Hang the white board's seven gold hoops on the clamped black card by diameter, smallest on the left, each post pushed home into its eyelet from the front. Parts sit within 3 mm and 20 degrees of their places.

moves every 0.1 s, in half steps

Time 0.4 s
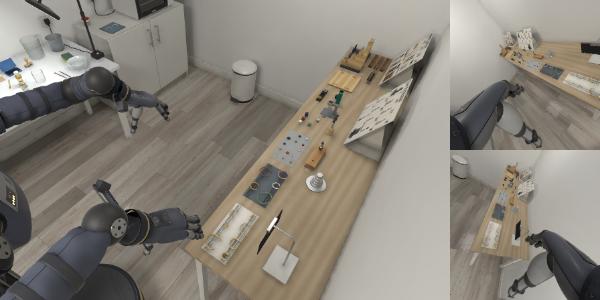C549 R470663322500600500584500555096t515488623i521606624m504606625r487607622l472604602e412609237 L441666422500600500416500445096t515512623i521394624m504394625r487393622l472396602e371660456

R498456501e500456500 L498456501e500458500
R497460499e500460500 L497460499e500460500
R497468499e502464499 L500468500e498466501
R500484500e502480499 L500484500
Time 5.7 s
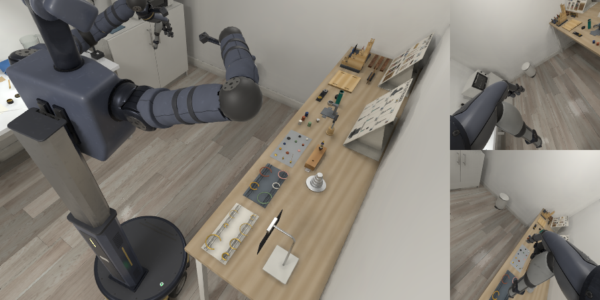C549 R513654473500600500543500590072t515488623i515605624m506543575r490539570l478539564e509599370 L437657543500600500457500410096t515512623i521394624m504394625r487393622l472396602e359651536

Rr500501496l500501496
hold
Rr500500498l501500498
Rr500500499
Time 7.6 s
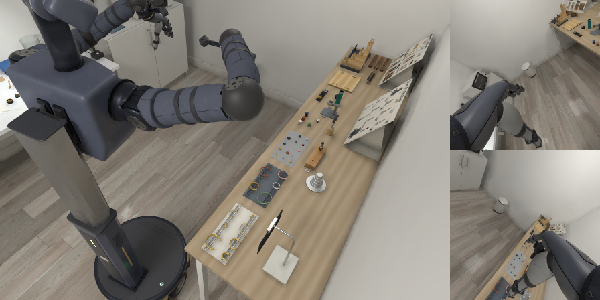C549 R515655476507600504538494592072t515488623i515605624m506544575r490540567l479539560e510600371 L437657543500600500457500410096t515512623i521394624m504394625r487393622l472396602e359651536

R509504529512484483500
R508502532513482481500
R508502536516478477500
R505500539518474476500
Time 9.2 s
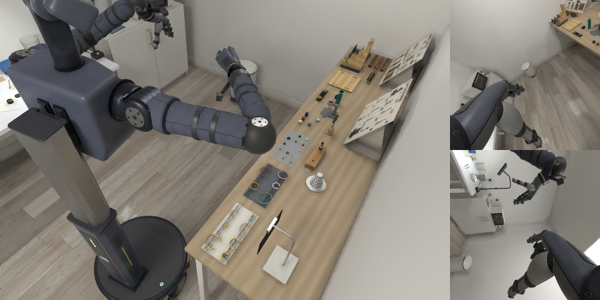C549 R507661506526548583425455549072t515488623i515605624m506544575r490540567l479539560e522633377 L437657543500600500457500410096t515512623i521394624m504394625r487393622l472396602e359651536

R467574471505454469500e497560488
R470594459498456468500e492558484
R473604448494456468500e490550483
R476616436487458468500e485548478
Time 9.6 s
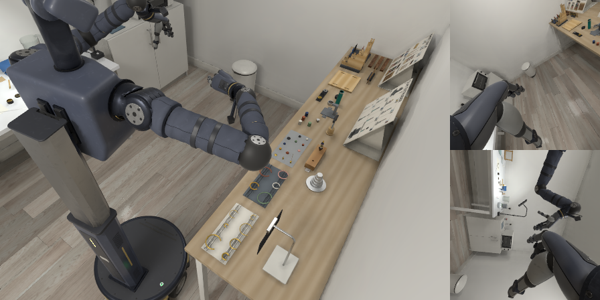C549 R500682496509546589405477521072t515488623i515605624m506544575r490540567l479539560e521646373 L437657543500600500457500410096t515512623i521394624m504394625r487393622l472396602e359651536

R481626423481460469500e482546475
R485632412476460472500e481542478
R492632402471462472500e479534474
R498630393468464473500e477532475
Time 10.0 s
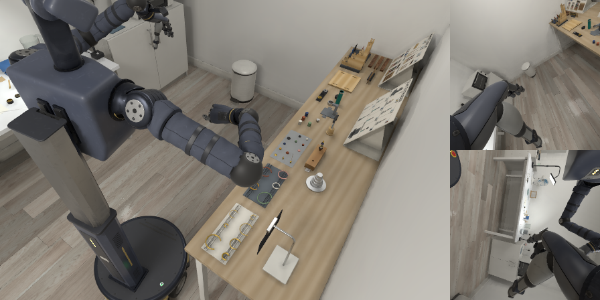C549 R496711476495561579400500494072t515488623i515605624m506544575r490540567l479539560e516656368 L437657543500600500457500410096t515512623i521394624m504394625r487393622l472396602e359651536

R500626383462466476500e476528474
R506618376460468477500e475526474
R510606371459470479500e475522474
R511594369457474483500e475518476
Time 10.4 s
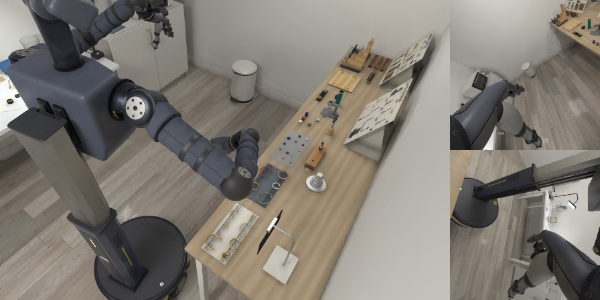C549 R497734451490579560404509472072t515488623i515605624m506544575r490540567l479539560e509663361 L437657543500600500457500410096t515512623i521394624m504394625r487393622l472396602e359651536

R512582371457476483500e476516478
R512568375457478485500e478512477
R513554381459482488500e479510479
R512540388462484489500e480508481
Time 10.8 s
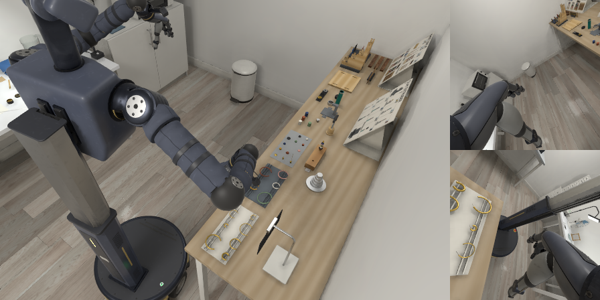C549 R500752419492596528412507453072t515488623i515605624m506544575r490540567l479539560e504667356 L437657543500600500457500410096t515512623i521394624m504394625r487393622l472396602e359651536

R511530397464486490500e481506483
R509522412468490493500e482506486
R507516426472492493500e486504489
R507510439478492495500e489502490
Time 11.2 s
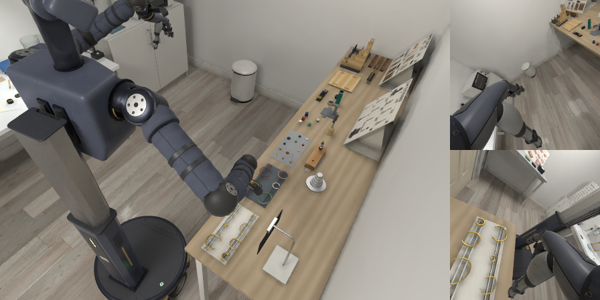C549 R502757399496600506416500445072t515488623i515605624m506544575r490540567l479539560e499668352 L437657543500600500457500410096t515512623i521394624m504394625r487393622l472396602e359651536

R505506454483494497500e492502493
R503504468488496497500e496500495
R500502482e496500497
R499500494497500499500e499500498
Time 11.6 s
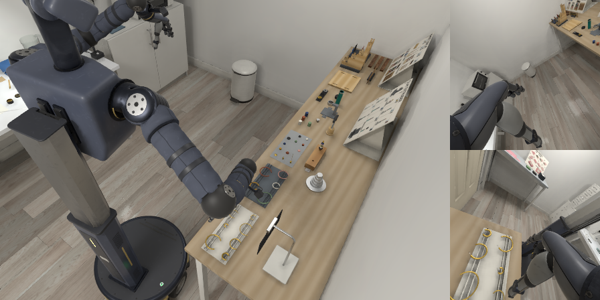C549 R502757392497600499418497443072t515488623i515605624m506544575r490540567l479539560e498668350 L437657543500600500457500410096t515512623i521394624m504394625r487393622l472396602e359651536

Re500502500
hold
hold
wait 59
R503512501500496500500t500502501i500494502
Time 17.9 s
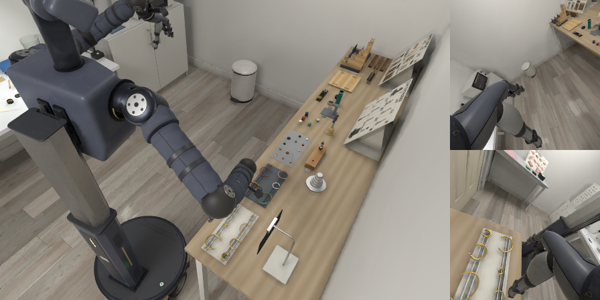C549 R502757392497600498417497444072t515488623i515605624m506544575r490540567l479539560e498668350 L437657543500600500457500410096t515512623i521394624m504394625r487393622l472396602e359651536

R505524502500494500500t500510501i500484500
R508528503500496500500t500512501i500484498
R507528501500496500500t500513501i500488495
R507532501500494500500i501489484
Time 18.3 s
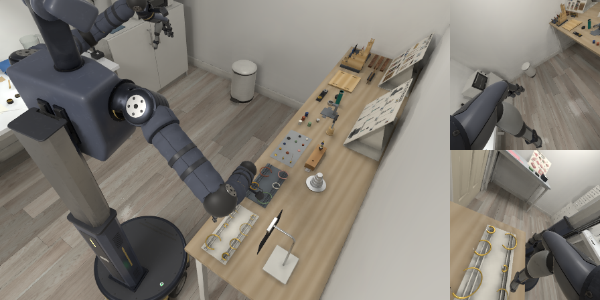C549 R504763393497600498420496440052t515499625i515588622m506544575r490540567l479539560e499671353 L437657543500600500457500410096t515512623i521394624m504394625r487393622l472396602e359651536

R507534501500494500500t500504499i501489485
R507536501500494500500t500501497i501490489
R505536502499494498500t500505494i501490497
R505532502499494498500t501510486i501494499
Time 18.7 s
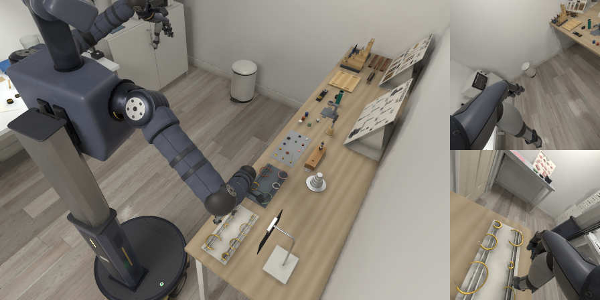C549 R505771393497600497423496437039t515505623i516574608m506544575r490540567l479539560e499677357 L437657543500600500457500410096t515512623i521394624m504394625r487393622l472396602e359651536

R505528502500494500500t501511484i501495500
R503524501t500509487i500497500
R502520499500496500500t500509494
R502518499t501510498
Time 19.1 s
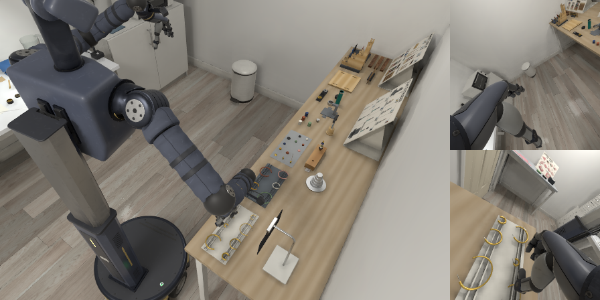C549 R506776393497600497425496434023t516518607i517568608m506544575r490540567l479539560e498681360 L437657543500600500457500410096t515512623i521394624m504394625r487393622l472396602e359651536

R500516500502498499500t500503499i501495498m500500499r500500499l500501499
R500512500t500499500i500499500l500501500
R500510500499498498500t500502500i500501500
R500510500t500504499i500498499l500500499
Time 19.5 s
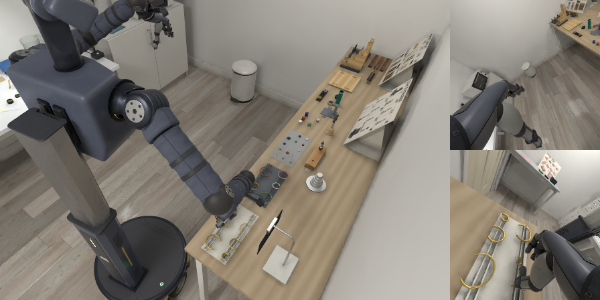C549 R506779393498600498426497433018t516522607i517566607m506543574r490540566l479539559e498683361 L437657543500600500457500410096t515512623i521394624m504394625r487393622l472396602e359651536

R500508500t501509497i501492496m500500497r500500497l500500497
R500504500t500501500i500499500m500500501r500501500l500499500
Ri499504502r500500501l500500501
Rt500497502m500500502
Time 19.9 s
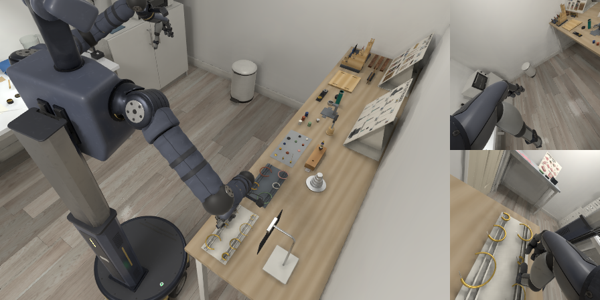C549 R506781393498600497426497433010t517528605i518563606m506543573r490540565l479539558e497683361 L437657543500600500457500410096t515512623i521394624m504394625r487393622l472396602e359651536

Rl500500501
hold
hold
R498510501501498502500
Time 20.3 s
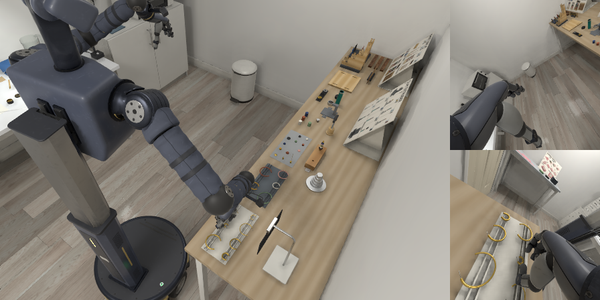C549 R506781393498600497426497433015t517526607i517568608m506543574r490540566l478539560e497683361 L437657543500600500457500410096t515512623i521394624m504394625r487393622l472396602e359651536

R498520501
R498520501500498500500
R500516500
R500512500
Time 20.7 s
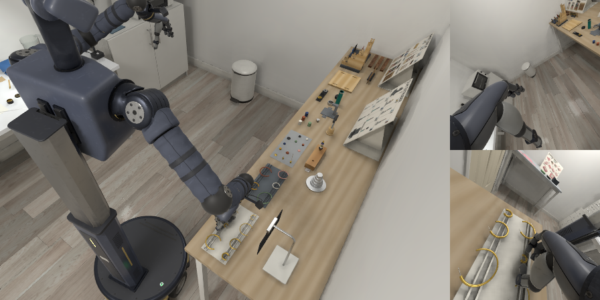C549 R506785393498600497427496432015t517526607i517568608m506543574r490540566l478539560e496686363 L437657543500600500457500410096t515512623i521394624m504394625r487393622l472396602e359651536

R498508501
R499504498
R499502498
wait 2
Rt501505499i501495500
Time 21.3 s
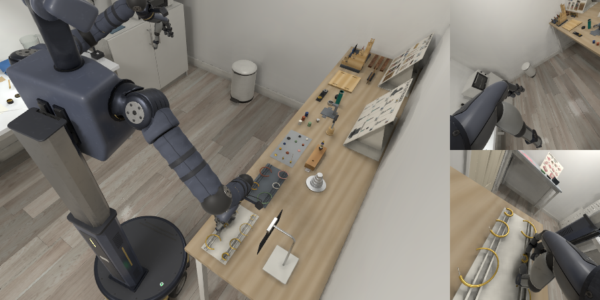C549 R506786393498600497427496432015t517526607i517567608m506543574r490540566l478539560e496687364 L437657543500600500457500410096t515512623i521394624m504394625r487393622l472396602e359651536

hold
Rt500505500
Ri500495500
Ri500495500
